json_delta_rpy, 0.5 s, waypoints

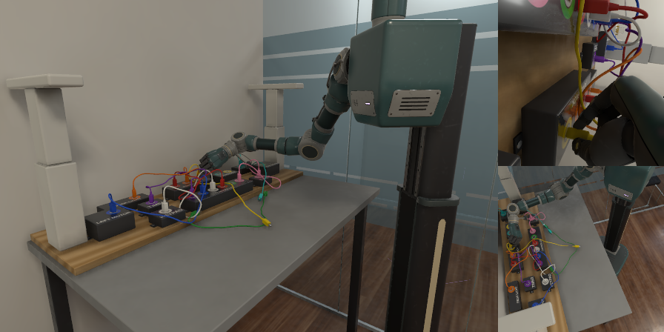R 562 -458 76, 79 -12 -60, 19 98 6, 0, tips 9 38 123, 16 59 125, 6 45 63, -11 43 56, -22 41 51. Base. Camera 411 755 402, -4 -97 -23, -100 4 -1

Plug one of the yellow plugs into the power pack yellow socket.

{"arm": {"position": {"x": -1.5, "y": -2.2, "z": -8.7}, "rotation": {"roll": -0.3, "pitch": 0.6, "yaw": -0.9}, "thumb": {"thumb_x": 11.1, "thumb_y": 33.8, "thumb_z": -17.8}, "index": {"index_x": 7.3, "index_y": -35.8, "index_z": -20.1}, "middle": {"middle_x": -0.1, "middle_y": 0.0, "middle_z": -0.1}, "ring": {"ring_x": -0.2, "ring_y": 0.6, "ring_z": -0.6}, "little": {"little_x": 0.4, "little_y": 0.0, "little_z": -0.2}}, "base": {"forward": 0.0, "left": 0.3, "turn_left": 0.0}}
